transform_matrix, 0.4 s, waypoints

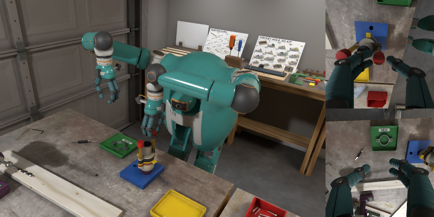R 414 -217 263, 0 -1 -100, -1 100 -1, 41, tips 0 -30 145, 12 29 146, -12 29 146. L 413 29 190, 0 0 -100, -100 -1 0, 30, tips 0 24 145, 12 -23 147, -12 -23 146. Base. Camera 1101 511 721, -75 -48 -45, -56 83 4
right matrix: -1.000 -0.008 0.002 0.414 -0.008 1.000 -0.010 -0.217 -0.002 -0.010 -1.000 0.263; gripper: 0.041; thumb: 0.000 -0.030 0.145; index: 0.012 0.029 0.146; middle: -0.012 0.029 0.146
left matrix: 0.005 -1.000 0.004 0.413 -1.000 -0.005 -0.002 0.029 0.002 -0.004 -1.000 0.190; gripper: 0.030; thumb: 0.000 0.024 0.145; index: 0.012 -0.023 0.147; middle: -0.012 -0.023 0.146
base: 0.000 0.000 0.000

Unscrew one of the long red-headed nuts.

right gripper: 0.042
left matrix: -0.802 -0.597 0.000 0.414 -0.597 0.802 -0.006 0.030 0.003 -0.005 -1.000 0.190; gripper: 0.025; thumb: 0.000 0.021 0.146; index: 0.012 -0.019 0.147; middle: -0.012 -0.020 0.147
